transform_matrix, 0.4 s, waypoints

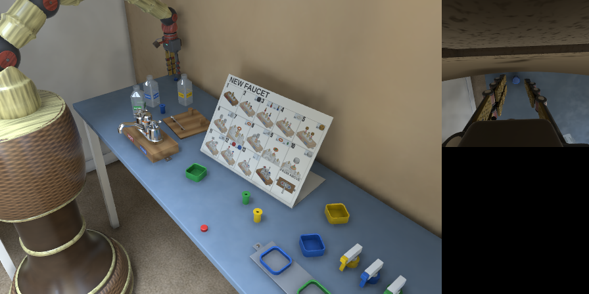R 797 212 44, 4 0 -100, -3 -100 0, 42. Base. Camera -114 -1239 809, 52 62 -59, 77 -64 0
matrix: 0.999 -0.031 0.039 0.797 -0.031 -1.000 -0.003 0.212 0.039 0.002 -0.999 0.044; gripper: 0.042
base: 0.000 0.000 0.000

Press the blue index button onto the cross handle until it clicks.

matrix: 0.999 -0.031 0.038 0.798 -0.031 -1.000 -0.004 0.210 0.038 0.003 -0.999 0.032; gripper: 0.031
